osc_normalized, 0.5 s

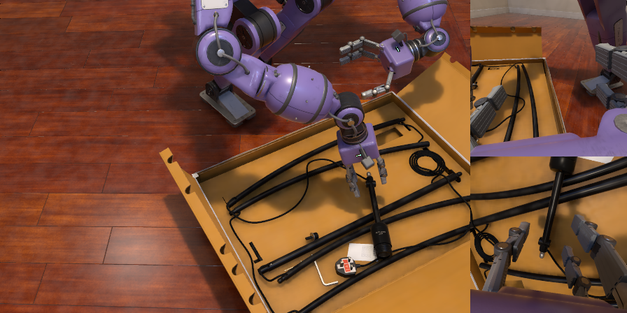R 596 -101 135, 29 15 -95, -65 -69 -31, 60. L 387 56 270, -42 -89 -19, -90 37 25, 128. Camera 1000 -827 1184, -52 38 -76, 66 75 -8

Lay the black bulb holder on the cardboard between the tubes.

[0.035, 0.025, -0.128, 0.000, 0.000, 0.000, 0.25, 0.000, 0.000, 0.000, 0.000, 0.000, 0.000, -1.00]
